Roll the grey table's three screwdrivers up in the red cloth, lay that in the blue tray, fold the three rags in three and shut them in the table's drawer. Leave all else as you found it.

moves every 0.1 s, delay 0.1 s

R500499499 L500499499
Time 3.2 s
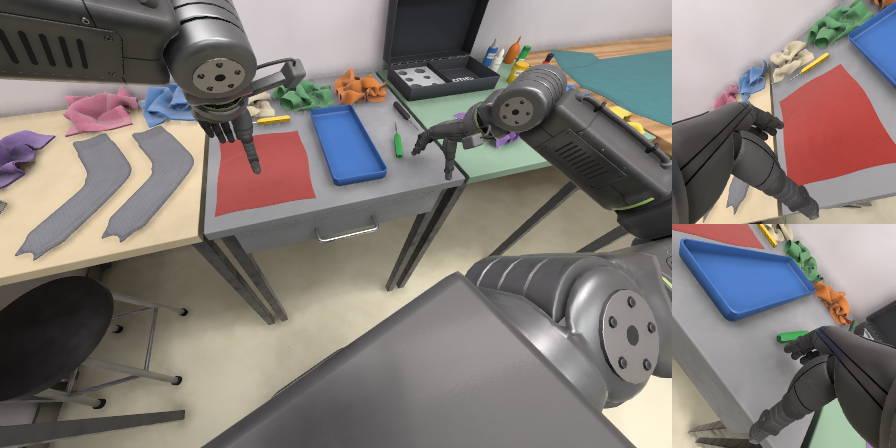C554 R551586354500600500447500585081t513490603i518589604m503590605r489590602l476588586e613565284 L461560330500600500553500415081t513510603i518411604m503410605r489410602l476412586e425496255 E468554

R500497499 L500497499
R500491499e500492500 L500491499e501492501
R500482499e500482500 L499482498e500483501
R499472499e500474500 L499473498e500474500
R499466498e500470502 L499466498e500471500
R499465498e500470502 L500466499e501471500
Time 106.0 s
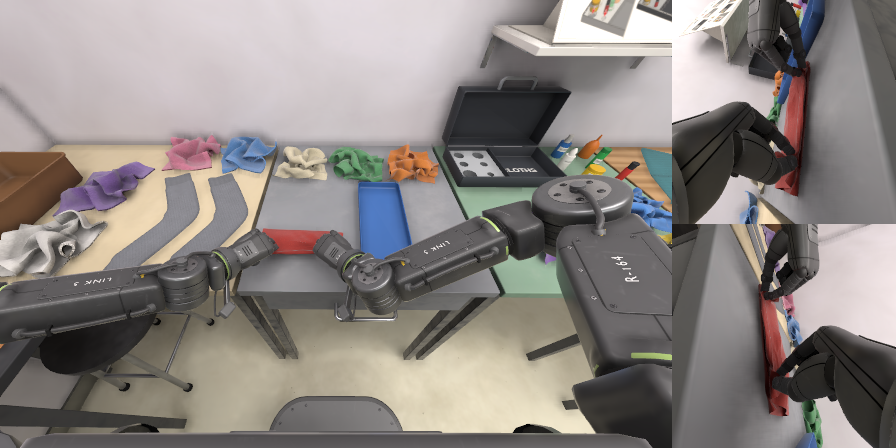C549 R494616330501579562419465546000t512538603i514550605m506538553r492536547l482535543e582559305 L459616331501579562418536456000t513466603i516455604m506462553r492464547l482465543e376564262 E500549

R501499499498500500500 L500499499498500500500
R501498499497500500500t501505497i501491497m500499502r500499501l500500501 L500498499497500500500
R501498499496500500500t501496500i500497499m500500504r500499503l500499503 L500498499496500501500t501494498i500507497m500500502r500500501l500500501
R501498499496500500500t500490501i499501500m499499508r500498507l500499504 L500498499496500501500t500502501i498499500m500500505r500503503l500501503
R501498498495500500500t500486502i499505501l500499503 L500498499495500501500t500509502i498491501m499501509r500501504l501502504
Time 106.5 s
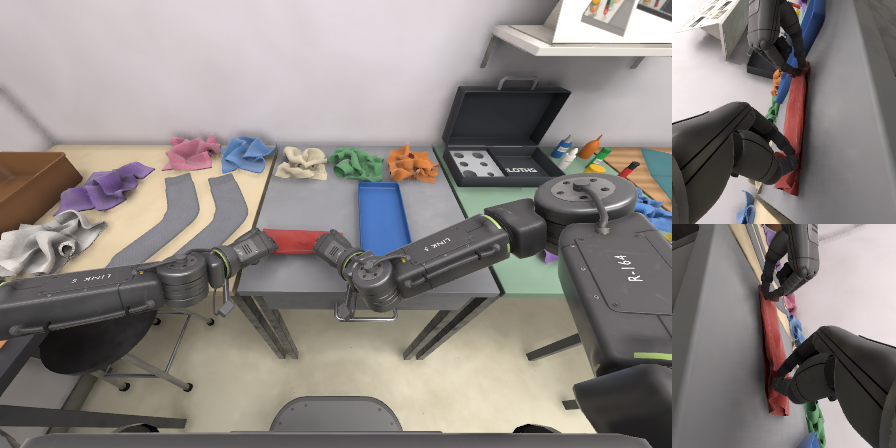C549 R494616330501581559419466547000t513536603i513549604m506538555r492535549l482535545e582559305 L459616331501580559418534455000t513466603i516455604m506462553r492464548l482465543e376563263 E500549

R501498498495500500500t499490501i499505501 L501497499495500500500t500507502i497492501r500501504l501502505
R500498498495500500500t500492501i499506501m500500503r500500502l501499503 L501497499495500500500t500511501i498489501r500500503
R500498499496500500500t500496500i500504500 L501497499496500500500t500506500m500500502l500501503
Rl501499503 Lr500500502
Li500499500
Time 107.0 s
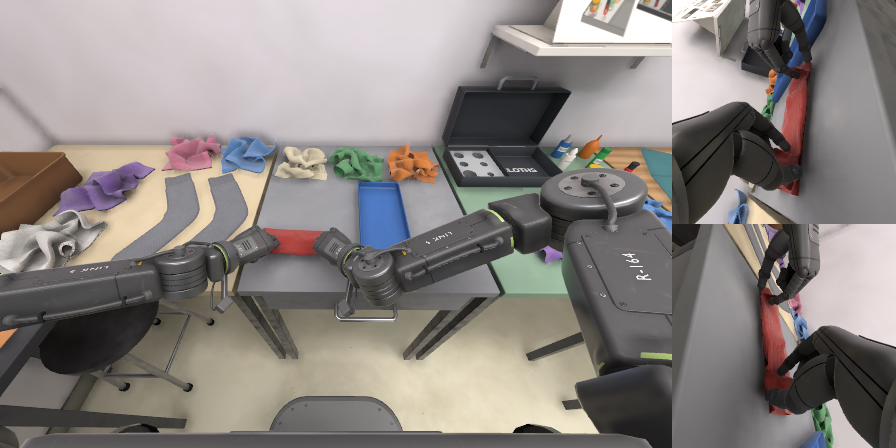C549 R494616329501584554419470549011t512523605i513556605m505537562r492534555l482533549e583557305 L459616331501584554417531453011t512477604i513444605m505463562r492466553l482467549e376561264 E500549

R501499499 Lr500500502
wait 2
R501499494497500500500t500499500i500501500 L500499494498500500500t500501500i500499500
R502499490495500500500t500497500i500502500e501494500 L499499489495500500500t500502500i500498500
R503498486493500501500e502493499 L497498486493500500500
R504497485492500501500i499502500 L496497485492500500500t500503500i500497500
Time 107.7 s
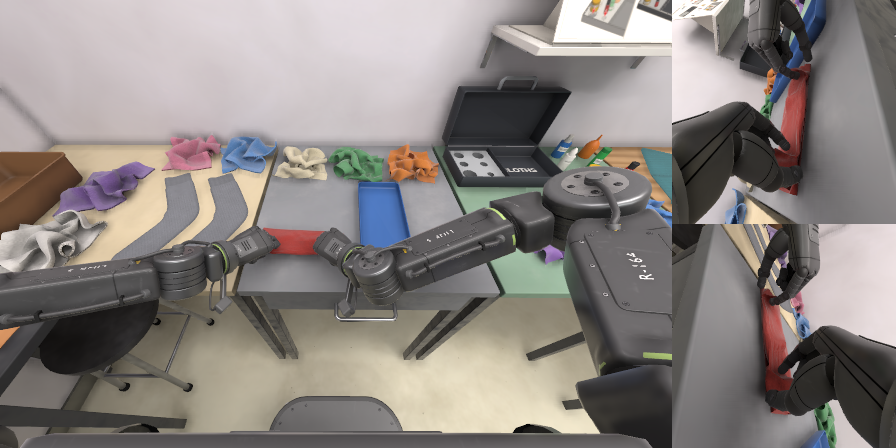C549 R495615328501586551419471550013t512522604i513557605m505537563r492534555l482533550e583556305 L459615329501586552417530452013t513478604i513443605m505463562r492466555l482468550e376560263 E500549

R505496485491500500500 L496497486491500501500t500502500
R505495487490500500500i500501500 L495495487490500501500
R506493489489500500500 L495493489489500501500
R506490490488500500500 L494490490488500500500
R507488492487500500500 L494487492487500500500
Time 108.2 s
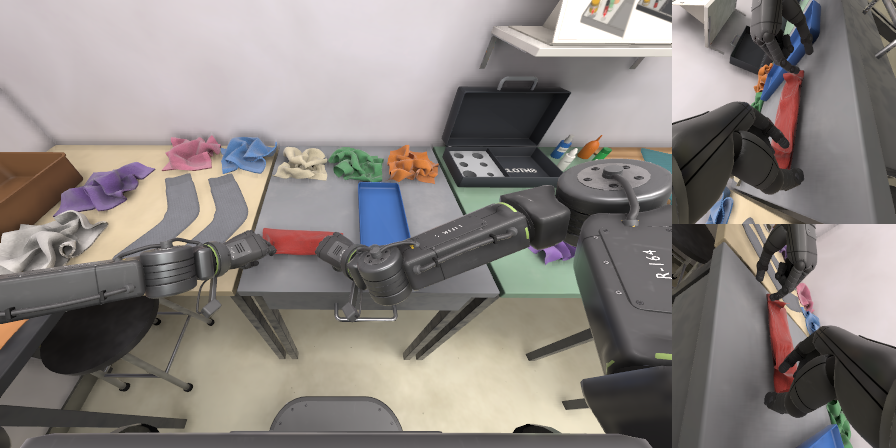C549 R496615323501592540419477554016t512520604i513559605m505537563r492534555l482533550e585552304 L456615324500591540417523449017t512481604i513440605m505463562r492466555l482468550e374556261 E500549

R508486493488500500500 L494485493487500500500
R508485494488500500500 L495484495488500500500
R507484496490500500500 L496484496490500500500
R505488498493500500500 L497488497493500500500
hold
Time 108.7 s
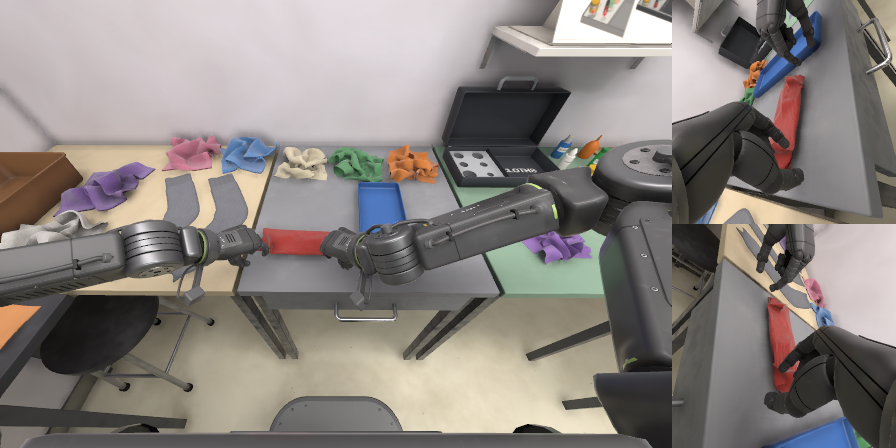C549 R499610320501597524419487557016t512520604i513559605m505537563r492534555l482533550e589544301 L454609321500597525417514445017t512481604i513440605m505463562r492466555l482468550e374552259 E500549

hold
R501499499
hold
hold
R500497506497505501500t500498500i499501500e496495501 L502497508497495500500t500501500
R498495514495510502500t501497500i500502500e493493503 L503496517495490499500t500502500i499498500e508492519
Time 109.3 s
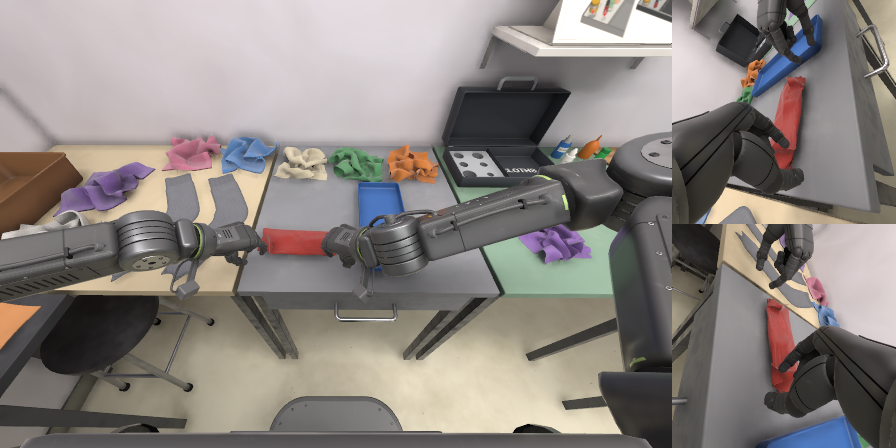C549 R500608319501598521419489557016t512520604i513559605m505537563r492534555l482533550e590542301 L453608321500598521417512445017t512481604i513440605m505463562r492466555l482468550e373551258 E500549

R497494522493515502500 L504495525493486499500
R497495524492517502500t500498500i500502500 L504495528492483498500t501503500i500497500
R497496524492519502500t500498500i500502500 L504496527492481498500t500502500
R497496522491520502500t500498500i500503500 L504496526491480498500t500502500i500498500
R497497520491521502500t500498500 L504497522491480498500t500502500i500498500
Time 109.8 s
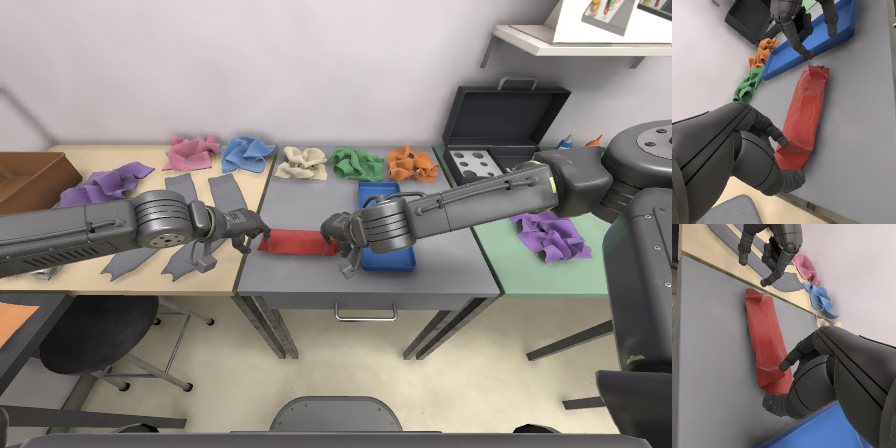C549 R499606327501599511431493572020t513517604i513562605m505537563r492534555l482533550e586540302 L454606329499599512429508430021t513484604i513437605m505463562r492466555l482468550e377548267 E500549

R498499518491520502500t500498500 L503498520491480499500
R498501514494517502500 L503501515494483499500
R499505511496512502500 L503504512496488500500
R498509508499508501500 L503509508499492500500
R499513506500506500500e493506504 L502513506500494500500
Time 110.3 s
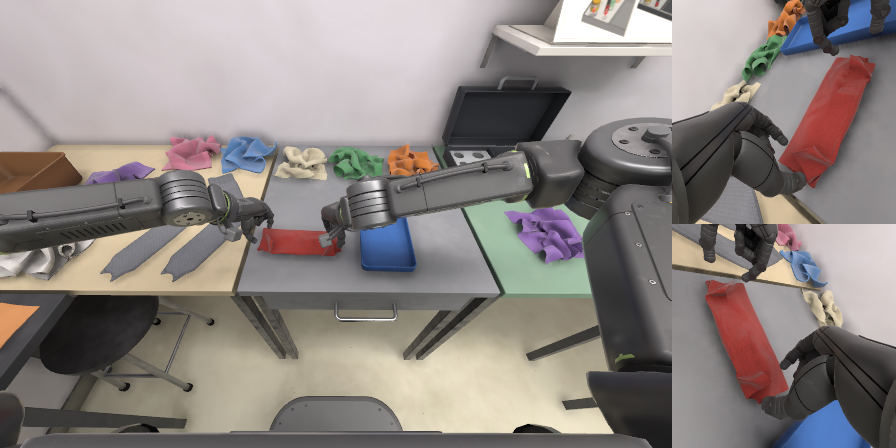C549 R497606333500600500452500588024t513514604i513564605m505537563r492534555l482533550e581541305 L456606337500600500449500414023t513485604i513436605m505463562r492466555l482468550e382547276 E500549

R499516505500506500500 L501516504500495500500
R499516502500505500500 L501516503500495500500
R500512501 L501512501
hold
hold
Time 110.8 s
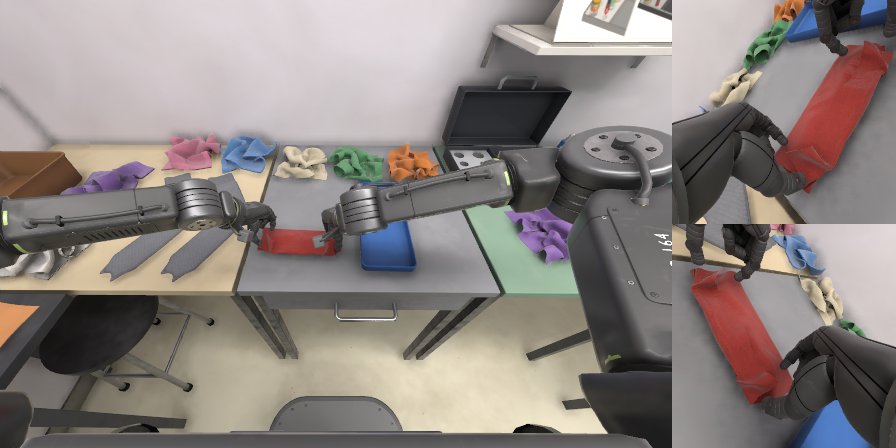C549 R497612336500600499459501591024t513514604i513564605m505537563r492534555l482533550e578544306 L456612339500600500456500410023t513485604i513436605m505463562r492466555l482468550e384549279 E500549

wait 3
Rt500503500i500498500 Lt500497500i500502500
R501500498t500508499i500493499m500500498r500500499l500500499 L500499498t500493499i500507499m500500499r500500499l500500499
R501500497t500505500i500495500m500499500r500500501l499500500 L500499497t500496500i500505500m500501500r500500501l500499500
Rt500504500r499500500l500500499 L500499496t500496500i500504500m500500499r500499500
R500499497t500500501m500500501r500500501l500500501 Lt500500501i500500501m500500501r500500501l500500501
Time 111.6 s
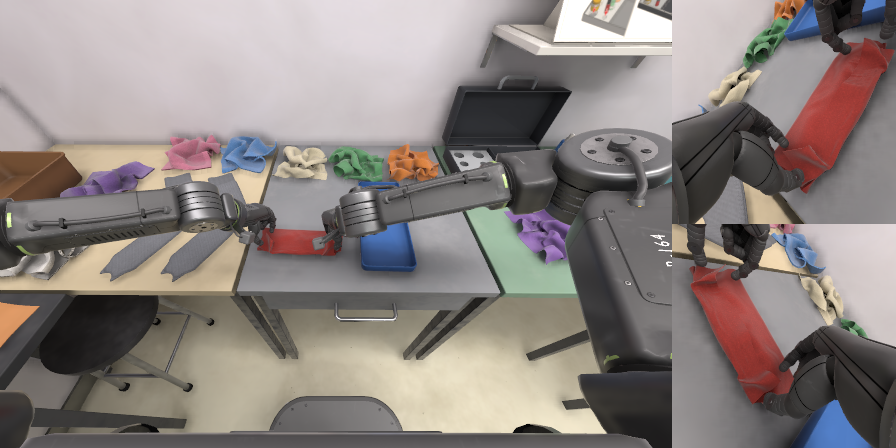C549 R497613335500600499459501591016t513519604i513559605m505537561r492534555l482533550e578544306 L456613339500600500456500410016t513481604i513440605m505463562r492466555l482467549e384549278 E500549

R500499497t500503500i500496500 L501500497t500497500i500505500
R500499497t500504500i500495500 L501500497t500496500
R501500497t500505500i500495500 Lt500495500i500507500
R501500497t500504500i500495500 L501499497t500496500i500505500
R501500497t500504500i500495500l500500499 L501499497t500496500i500505500
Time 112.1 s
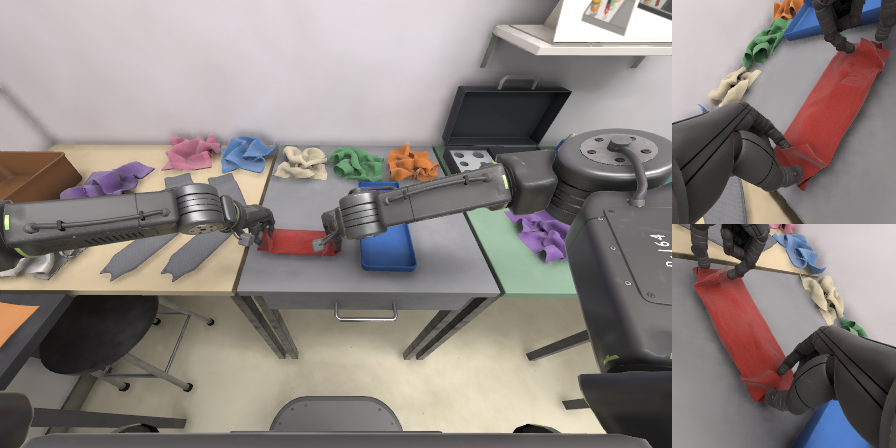C549 R497613335500600499459501591010t513523604i513555605m505537562r492534556l482533551e578544306 L456613338500600500456500410010t513477604i513445605m505464563r492466556l482467550e384550278 E500549

R501499497t500504500i500495500 L501499497t500496500i501505500
R501499496t500505500i501495500 L501499497t500496500i501506500
Rt500505500i501495500 L501499496t500496500i501506500
R500500497t500505500i501495500 Lt500496500i501506499
R500500497t499505500i500495500 Lt499496500i500505499
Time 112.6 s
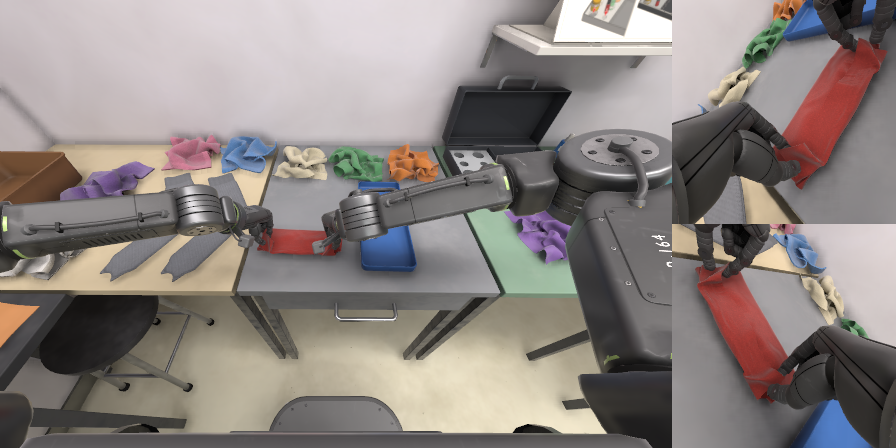C549 R497613334500600499459500591001t513529605i514548606m505537562r492534556l482533550e579545306 L456613337500600500456500410001t513471604i514453606m505464563r492466556l482467550e383550278 E500549

Rt499505500i500495499 Lt500496500
Rt500505500i501494499 Lt500495500i500503499
R501499499t500506499i501494498 Lt500495500i501504499
Rt500507499 Lt500494500
Lt500493499
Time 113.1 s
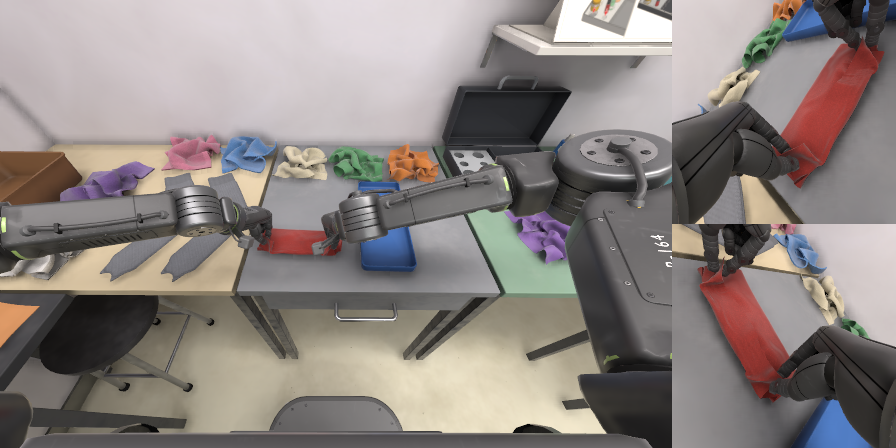C549 R497613333500600499459501591000t512534605i514544606m505537562r492534556l482533550e579545306 L456613337500600500456500410000t513468605i514456606m505464563r492466556l482467550e383550278 E500549

Rt501508498i501494498r500500499 Lt500492499
R501498498502499500500t502513495i502488496m500500497r500500498l500501498 L500498497502501500500i500503499
R502496494504496500500t502518492i503483493r500500497l501500498 L499496494504504500500t501490496i501508497m500500499r500500499l501500499
R503494491506493499500i503483493 L498494490506507500500t502483494i502516494m500500497r500500497l501500498
R504493489508490499500t503518493i503484493m500500497r500500498l501500498 L497493488508510501500t502480492i503520492e490497485
